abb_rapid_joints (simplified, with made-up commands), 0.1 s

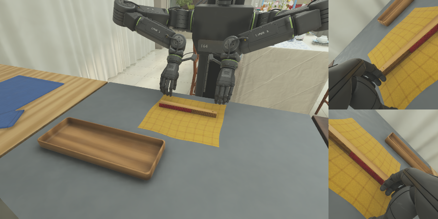R joints 107 49 -122 138 43 -74 104, 431 -148 37, 3 0 -100, 100 -6 3, 50, tips 13 8 104, 18 71 106, 3 70 105, -11 71 102, -23 73 92. L joints 109 28 -120 129 50 -72 110, 442 50 43, 2 0 -100, -100 5 -2, 50, tips 13 -8 105, 18 -71 105, 3 -71 105, -10 -72 102, -23 -73 92. Torso joints 589. Base. Camera 1111 38 403, -79 -26 -55, -31 95 0
T_ROB_R: MoveAbsJ [107.1,48.5,-122.0,138.1,42.7,-74.3,104.2], v10, fine, tool0;
T_ROB_R: g_MoveTo 49.8;
T_ROB_R: Set_thumb [12.8,8.1,104.4];
T_ROB_R: Set_index [17.8,70.6,105.5];
T_ROB_R: Set_middle [3.2,70.3,104.9];
T_ROB_R: Set_ring [-11.0,71.2,101.8];
T_ROB_R: Set_little [-23.2,72.9,91.6];
T_ROB_L: MoveAbsJ [109.3,27.7,-120.0,129.1,50.3,-71.6,109.8], v10, fine, tool0;
T_ROB_L: g_MoveTo 50.2;
T_ROB_L: Set_thumb [12.6,-8.0,104.7];
T_ROB_L: Set_index [17.6,-70.6,105.0];
T_ROB_L: Set_middle [3.4,-71.0,105.3];
T_ROB_L: Set_ring [-10.4,-71.5,102.2];
T_ROB_L: Set_little [-23.1,-72.9,92.1];
Set_torso [589.0];
Set_base [0.0,0.0,0.0];

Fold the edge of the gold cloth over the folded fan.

T_ROB_R: MoveAbsJ [107.2,48.5,-121.9,138.1,43.0,-74.4,104.0], v10, fine, tool0;
T_ROB_R: g_MoveTo 50.4;
T_ROB_R: Set_thumb [13.0,7.6,104.4];
T_ROB_R: Set_index [17.8,70.8,105.5];
T_ROB_R: Set_middle [3.3,70.4,104.9];
T_ROB_R: Set_ring [-11.0,71.4,101.8];
T_ROB_R: Set_little [-23.1,72.7,91.3];
T_ROB_L: MoveAbsJ [109.0,23.9,-120.4,128.1,49.8,-72.2,112.8], v200, fine, tool0;
T_ROB_L: g_MoveTo 50.0;
T_ROB_L: Set_thumb [12.8,-7.7,104.7];
T_ROB_L: Set_index [17.6,-71.1,105.3];
T_ROB_L: Set_middle [3.4,-71.1,105.3];
T_ROB_L: Set_little [-22.7,-72.7,92.1];
Set_base [0.1,-0.1,0.0];
